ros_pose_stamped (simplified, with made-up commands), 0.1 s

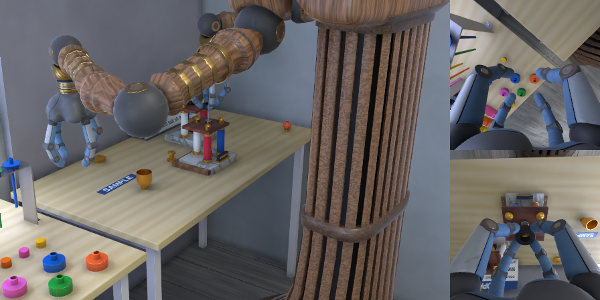R 555 -116 236, -1 0 -100, 62 78 0, 38, tips 0 -29 178, 29 0 178, 0 29 178, -28 0 178. L 445 561 268, 0 0 -100, 0 -100 0, 69, tips 0 45 179, 44 0 179, 0 -44 179, -44 0 179. Base. Camera -778 1442 874, 58 -72 -37, -77 -63 2
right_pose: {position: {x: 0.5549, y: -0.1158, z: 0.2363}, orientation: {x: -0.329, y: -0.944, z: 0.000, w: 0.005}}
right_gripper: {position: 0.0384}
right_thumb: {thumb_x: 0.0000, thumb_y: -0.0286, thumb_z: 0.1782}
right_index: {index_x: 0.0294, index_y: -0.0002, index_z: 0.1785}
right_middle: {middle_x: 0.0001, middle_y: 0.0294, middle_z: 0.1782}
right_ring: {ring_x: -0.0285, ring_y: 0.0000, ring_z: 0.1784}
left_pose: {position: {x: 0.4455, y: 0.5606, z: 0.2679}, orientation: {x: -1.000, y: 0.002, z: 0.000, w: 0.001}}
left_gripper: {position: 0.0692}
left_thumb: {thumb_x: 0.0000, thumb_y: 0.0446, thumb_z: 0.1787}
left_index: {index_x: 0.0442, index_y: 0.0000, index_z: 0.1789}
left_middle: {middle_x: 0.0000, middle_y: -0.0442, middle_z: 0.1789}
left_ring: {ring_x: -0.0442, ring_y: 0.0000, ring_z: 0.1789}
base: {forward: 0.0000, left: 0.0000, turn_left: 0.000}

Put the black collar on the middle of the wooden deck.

right_pose: {position: {x: 0.5547, y: -0.1167, z: 0.2092}, orientation: {x: -0.329, y: -0.944, z: 0.003, w: 0.007}}
right_gripper: {position: 0.0235}
right_thumb: {thumb_x: 0.0000, thumb_y: -0.0223, thumb_z: 0.1753}
right_index: {index_x: 0.0188, index_y: -0.0001, index_z: 0.1738}
right_middle: {middle_x: 0.0011, middle_y: 0.0194, middle_z: 0.1732}
right_ring: {ring_x: -0.0184, ring_y: 0.0000, ring_z: 0.1744}
left_pose: {position: {x: 0.4456, y: 0.5602, z: 0.2680}, orientation: {x: -1.000, y: 0.002, z: 0.000, w: 0.002}}
left_gripper: {position: 0.0697}
left_thumb: {thumb_x: 0.0000, thumb_y: 0.0451, thumb_z: 0.1791}
left_index: {index_x: 0.0452, index_y: 0.0000, index_z: 0.1792}
left_middle: {middle_x: 0.0000, middle_y: -0.0453, middle_z: 0.1792}
left_ring: {ring_x: -0.0443, ring_y: 0.0000, ring_z: 0.1792}
base: {forward: 0.0001, left: -0.0001, turn_left: 0.000}
